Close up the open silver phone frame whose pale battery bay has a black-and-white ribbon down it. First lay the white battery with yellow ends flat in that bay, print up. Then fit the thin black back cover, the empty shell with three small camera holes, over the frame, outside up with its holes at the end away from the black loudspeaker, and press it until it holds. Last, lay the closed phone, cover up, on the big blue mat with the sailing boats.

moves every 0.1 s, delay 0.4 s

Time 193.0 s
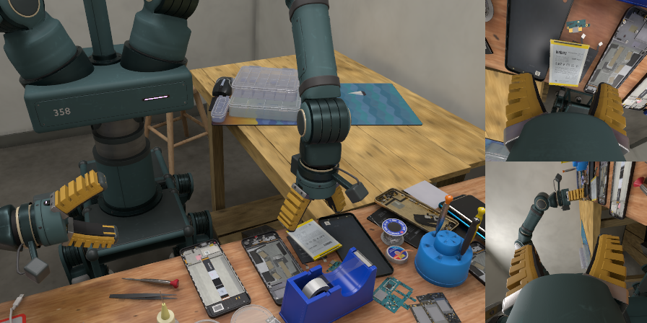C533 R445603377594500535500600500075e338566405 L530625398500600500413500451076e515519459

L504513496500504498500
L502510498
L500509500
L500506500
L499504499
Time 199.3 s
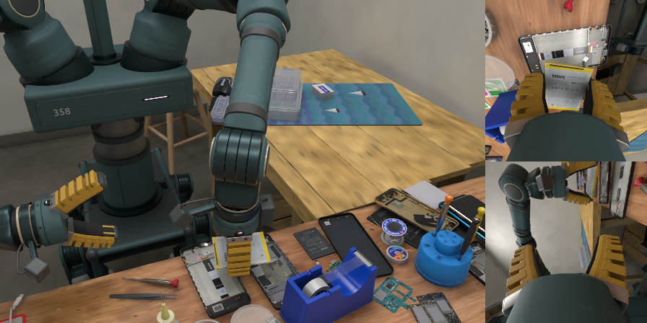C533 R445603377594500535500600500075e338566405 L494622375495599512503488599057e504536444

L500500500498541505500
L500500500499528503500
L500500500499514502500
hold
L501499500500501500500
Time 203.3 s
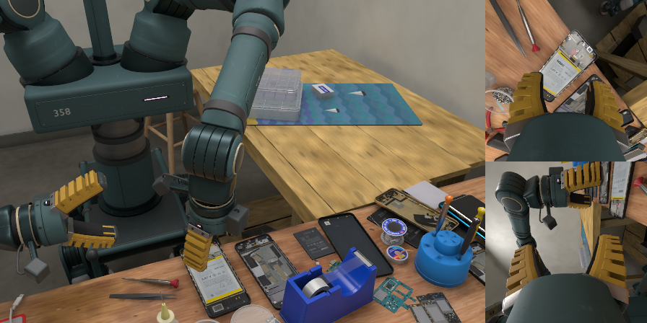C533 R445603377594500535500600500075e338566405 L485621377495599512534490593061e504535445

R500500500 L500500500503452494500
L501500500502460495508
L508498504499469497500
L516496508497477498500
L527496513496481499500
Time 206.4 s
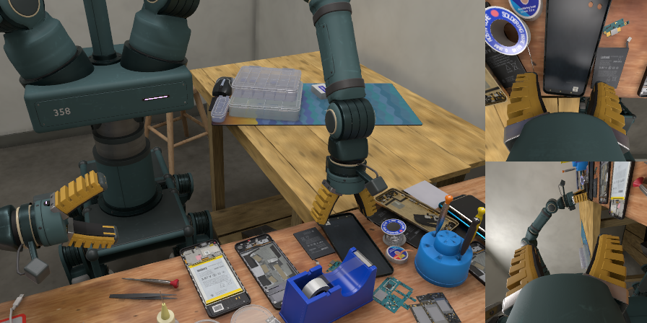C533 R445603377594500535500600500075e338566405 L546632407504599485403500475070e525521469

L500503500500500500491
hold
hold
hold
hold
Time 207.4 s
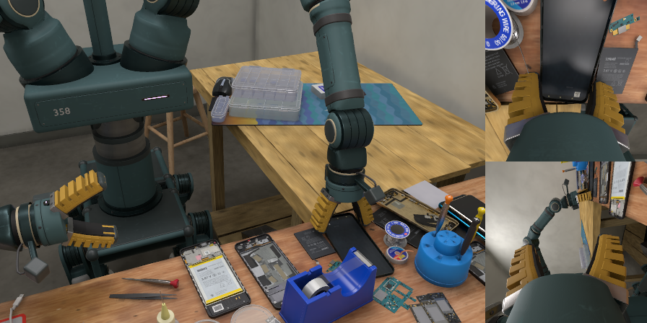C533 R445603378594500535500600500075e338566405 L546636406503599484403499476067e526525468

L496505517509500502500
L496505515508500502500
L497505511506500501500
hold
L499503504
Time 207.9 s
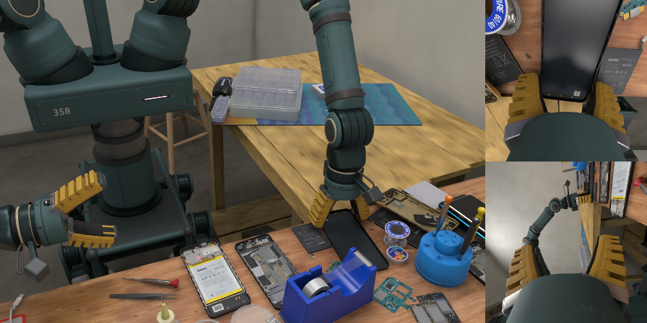C533 R445603378594500535500600500075e338566405 L546636411501600494403500475067e525525468

L500499503
L500494502
L500487500
L499482499
L499481499
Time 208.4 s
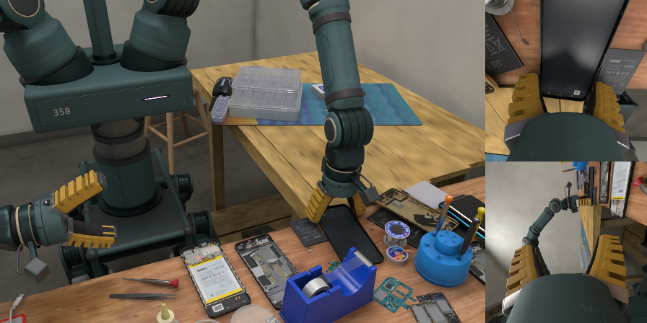C533 R445603377594500535500600500075e338566405 L545636414500600500403499475067e525525468

L500486500
L500493500
hold
hold
L494500493499498500460
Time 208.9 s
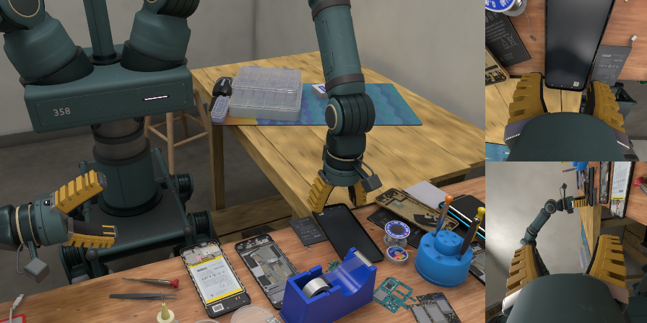C533 R445603377594500535500600500075e338566405 L545628414500600500403500475062e524518469

L488501486498497499460
L482502479496495499460
L480502477496494499500
L480503476496494499468
L481504478496495498500
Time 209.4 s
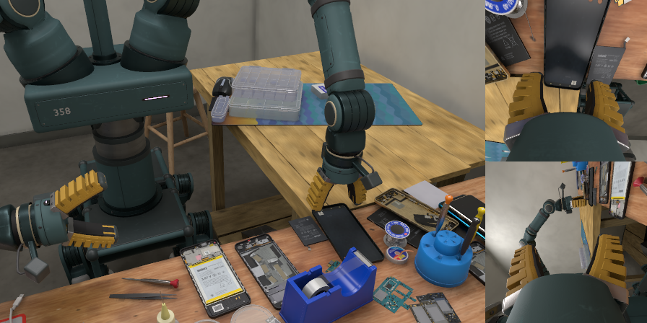C533 R445603378594500535500600500075e338566405 L543628413500600499403500474062e524518469

L486507484497497499500
L492509491
L496511495
L497511496
L498509497
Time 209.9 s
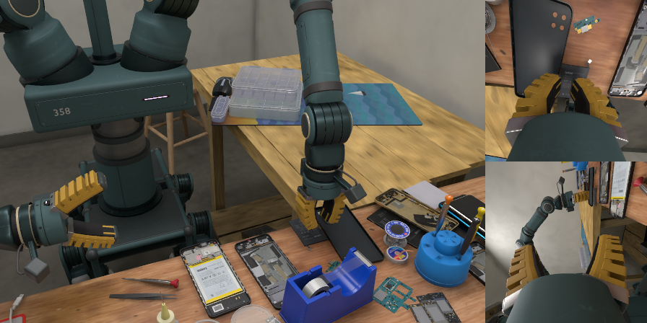C533 R445603377594500535500600500075e338566405 L533629401503600492406500465016e517519461

L498508499
L499506499
L500506499
L500506495
L499505491
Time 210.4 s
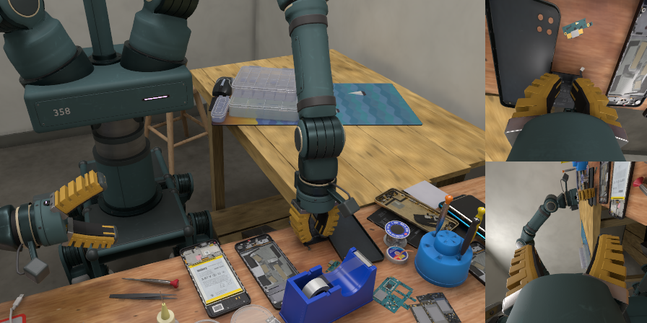C533 R445603378594500535500600500075e338566405 L531634399503600492406500465016e516523457

L497505487
L496505486
L496505485499501501500
L496505484
L496505485499501501497
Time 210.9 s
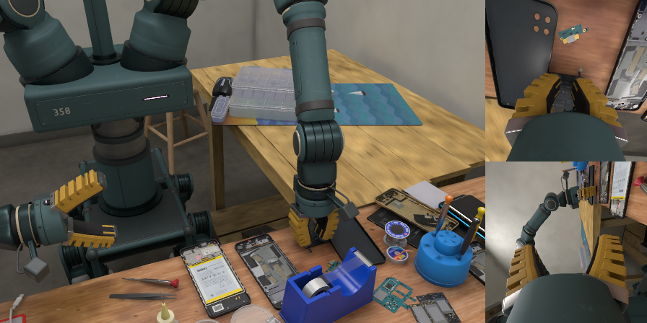C533 R445603378594500535500600500075e338566405 L531635396504600493406501465018e514525455

L496505487
L499505493
hold
hold
hold
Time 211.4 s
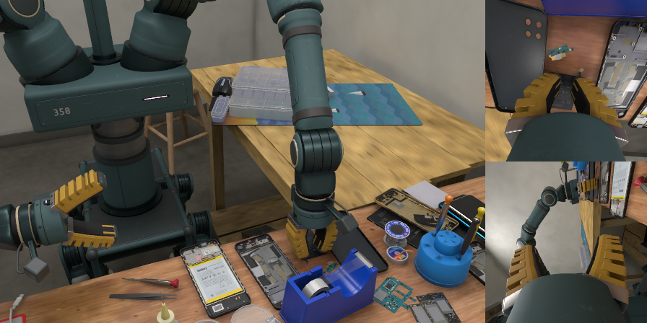C533 R445603378594500535500600500075e338566405 L529635389503600492406500465018e513528453

hold
hold
L500499500
L500493501500500500540
L502486504500500500540
L505483509500500500540
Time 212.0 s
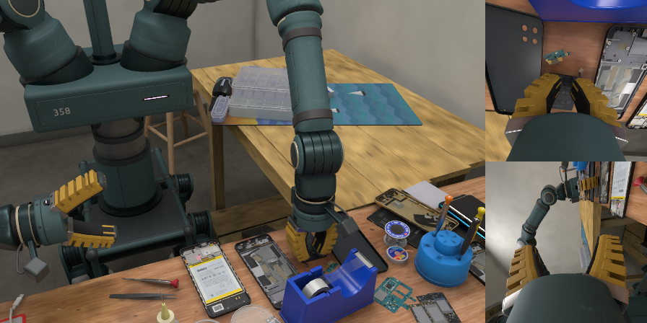C533 R445603378594500535500600500075e338566405 L529635388503600492406500466016e513529452

L511483517501501500540
L515486524502502501522
L519491530503503501500
L521497534504504501500
L521501534504504501500
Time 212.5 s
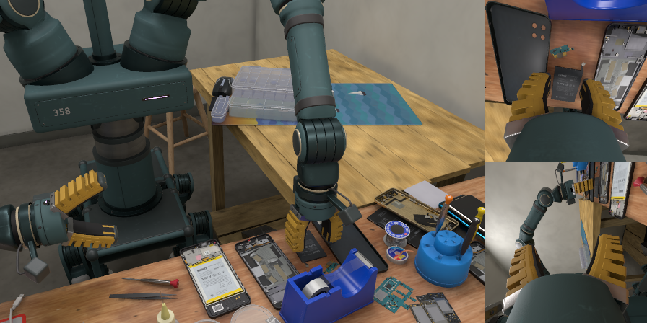C533 R445603378594500535500600500075e338566405 L530630390503600492406500466056e513525454

L521502534504504501500
L518502528503503501500
L513501521502502501500
L507501511
L502500503501501500500
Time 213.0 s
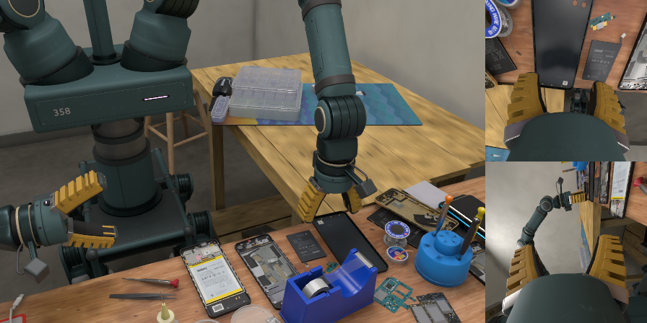C533 R445603377594500535500600500075e338566405 L540627406501600497404500471069e520519464

hold
hold
L498506493500499500500
L497511485500498500500
L497515482500497500500
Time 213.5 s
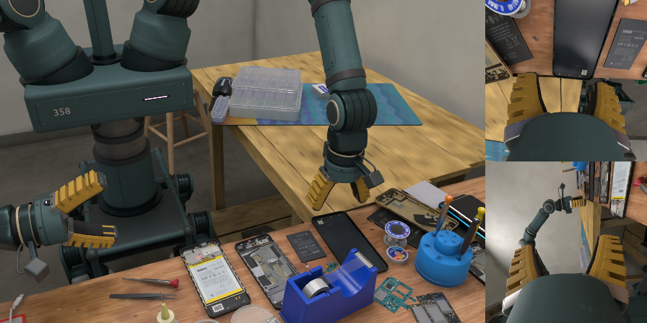C533 R445603377594500535500600500075e338566405 L545627414500600500403500475069e523518469

L498515485e500519490
L498515492
L500512497
L500507499
L501503500
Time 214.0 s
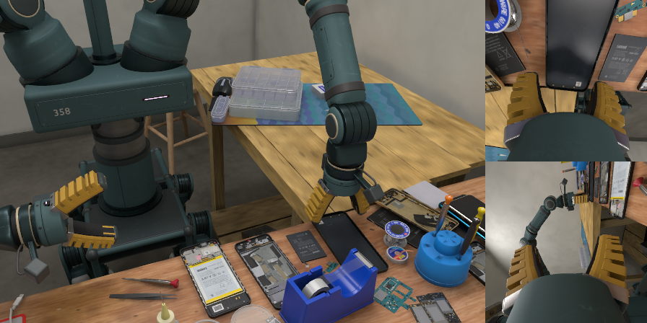C533 R445603377594500535500600500075e338566405 L544632408500600500404500472069e522524464

L502501501
L504500501
L504501501
L504502501
L503504501
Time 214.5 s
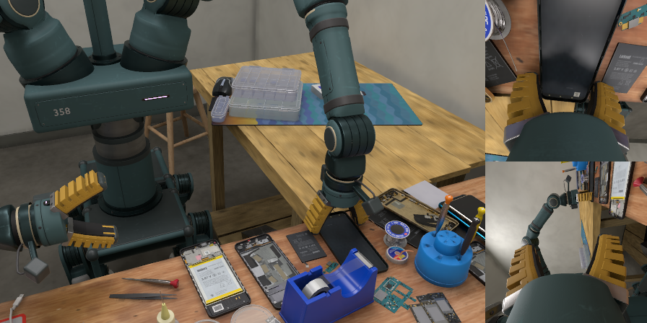C533 R445603377594500535500600500075e338566405 L544636407500600500404500472069e523528463

L502504501
L501503501
hold
L501502501500500500490
L501502501500500500490
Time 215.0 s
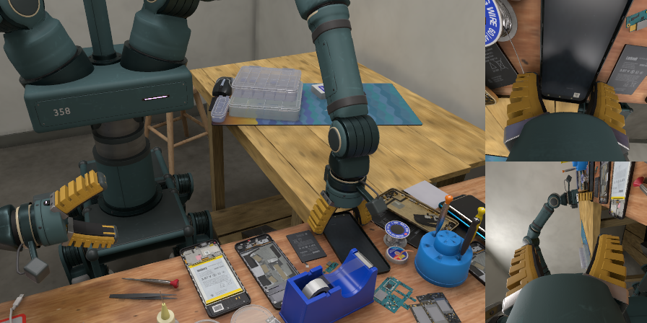C533 R445603377594500535500600500075e338566405 L545637407500600500404500472070e524529464

L501502501500500500490
hold
L500502501500500500490
hold
L500501500
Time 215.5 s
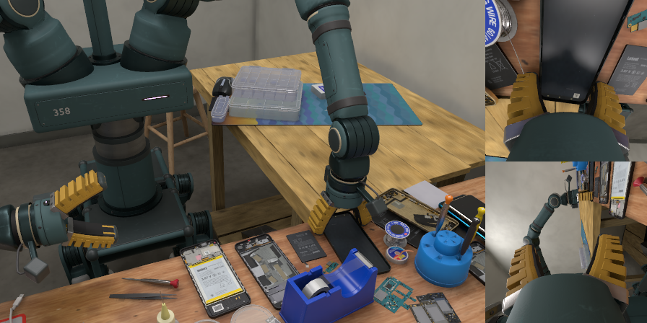C533 R445603378594500535500600500075e338566405 L546637407500600500404500472069e524529464

L500497501501500501495
L500492501
L501487500500500500500
L500483500
L500481499
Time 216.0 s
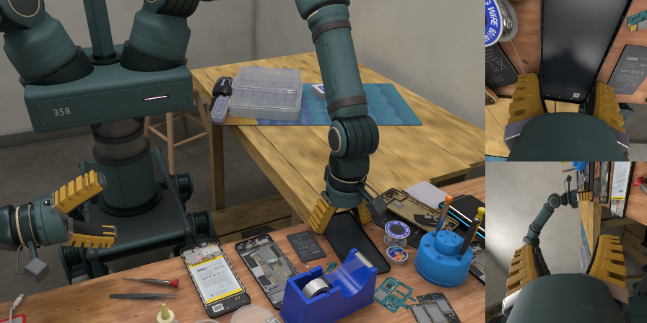C533 R445603377594500535500600500075e338566405 L546637407500600500404500472068e524529464

L500484500
L500492500
hold
hold
L500501500500500500507
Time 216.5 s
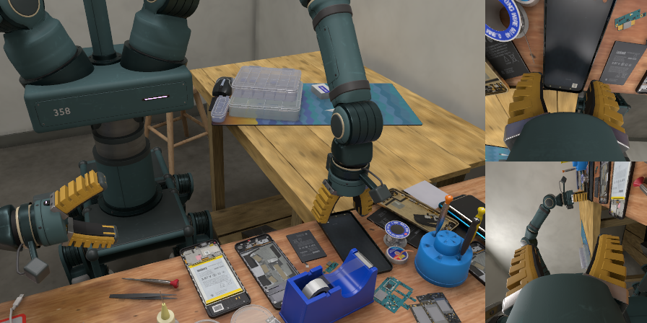C533 R445603377594500535500600500075e338566405 L546628408500600500404500472062e523523466

L501507500500501500500
L501515500
L501518500500501500500
L501515500
L501512500
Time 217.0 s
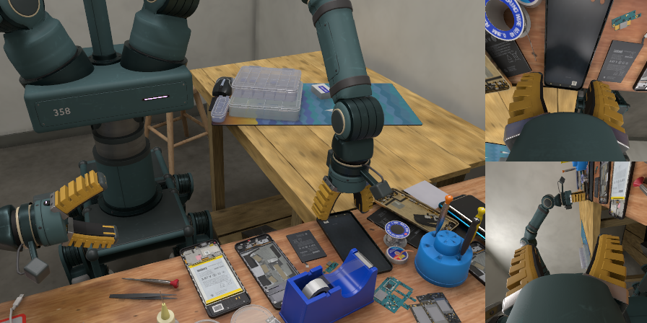C533 R445603378594500535500600500075e338566405 L546629407500600500404500472069e523523466

L500510500
L500507500
L500504500
hold
hold
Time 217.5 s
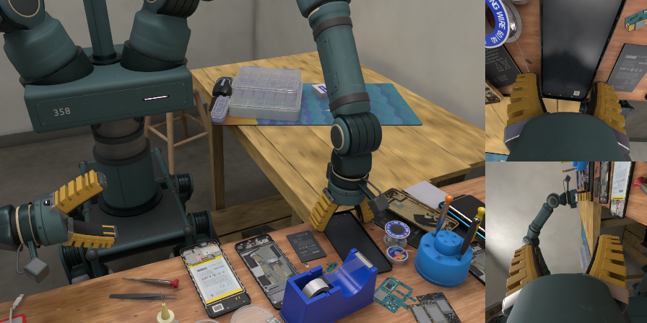C533 R445603378594500535500600500075e338566405 L546636407500600500404500473070e524528464

L500502500500500500490
L500502500500500500490
L500502500500500500490
L500502500500500500490
hold
hold
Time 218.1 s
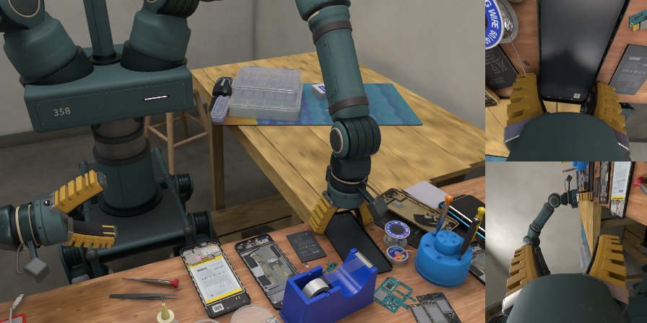C533 R445603378594500535500600500075e338566405 L546637407500600500404500473070e524529464

hold
L500502500500500500504
hold
hold
hold
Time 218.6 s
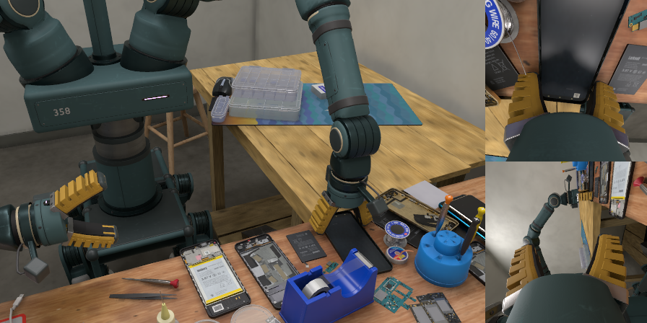C533 R445603378594500535500600500075e338566405 L546637407500600500404500473068e524529464

hold
hold
hold
L500501500
L500499500
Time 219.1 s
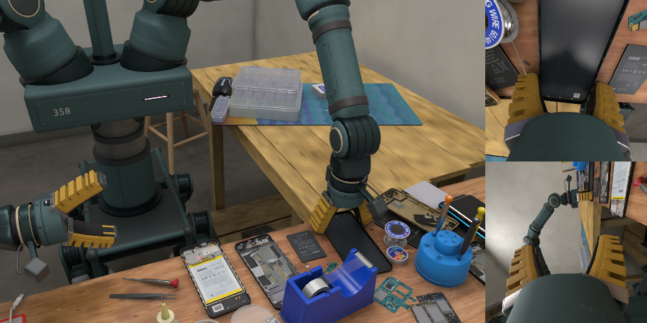C533 R445603378594500535500600500075e338566405 L546637407500600500404500473068e524529464

L500498500
L500495500
L500492500
L500490500
L500487500
L500485500
L500486500
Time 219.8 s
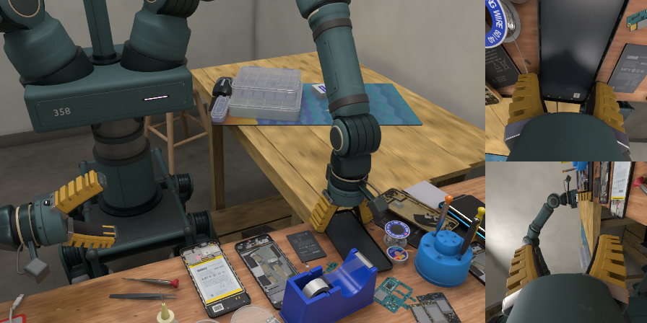C533 R445603377594500535500600500075e338566405 L546635407500600500404500473068e524528464

L500490500
L500494499
hold
hold
hold
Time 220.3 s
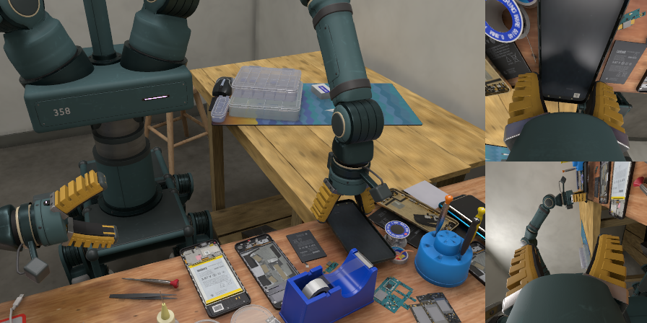C533 R445603377594500535500600500075e338566405 L546628408500600500404500473068e523523466

L496493506499500504500
L492484513497500508500
L488474522495499513500
L483469526494499517500
L478471521494499519500
L475476514494499520500
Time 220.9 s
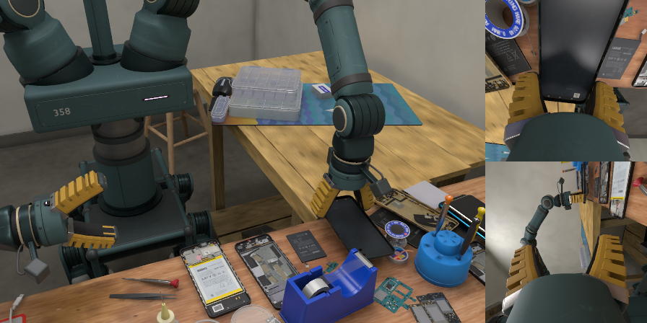C533 R445603377594500535500600500075e338566405 L545625410495600498404495473068e524520469

L478485506494499520500
L484490501493499519500
L485494499493499520500
L485495497493499520500
L484496496494499519500
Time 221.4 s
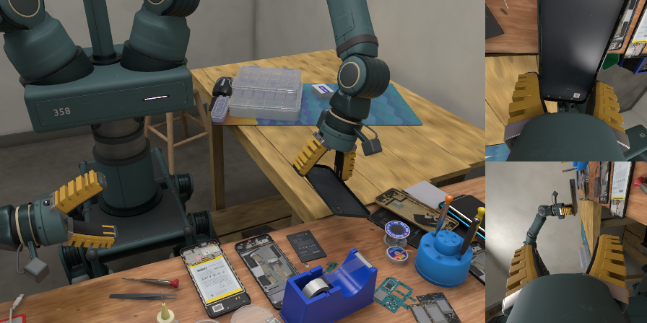C533 R445603377594500535500600500075e338566405 L535613418468594489410466473068e530512484

R501500500 L483496495494499519500
R508500503 L481496494493499519500
R519501507 L482497493493499519500e511529510
R533502512 L482497493493499519500
R542503515 L482498493494499519500
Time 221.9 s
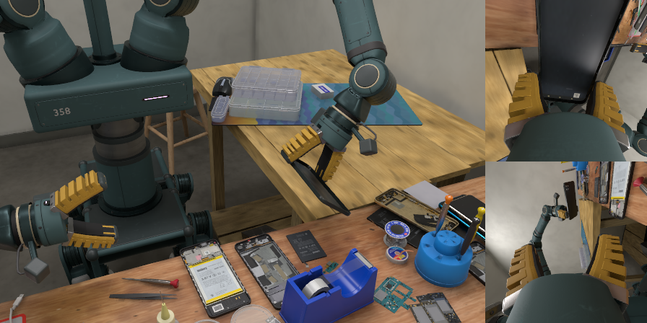C533 R445603377594500535500600500075e338566405 L526609417436573477430432478068e538523494

R547502518 L481497493494499519500
R547502518 L481497493494499519500
R548503518 L481497493493499519500
R548503518 L482497493493499519500
R547502518 L481497493493499519500
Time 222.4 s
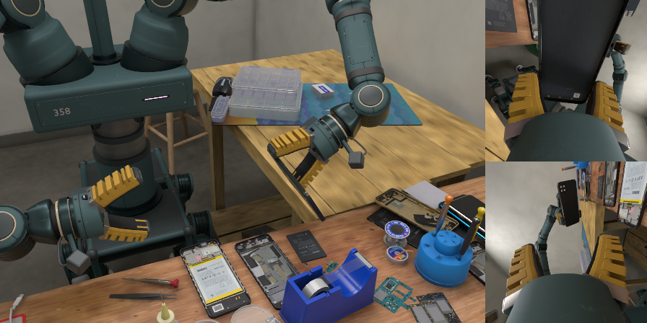C533 R462604384593500535500600500075e348569402 L516607413416545469457411486068e542538497

R546502517 L482497493494499519500
R537502513 L485497495495499515500
R525502509 L490498496496499511500
R511500505
R504500502
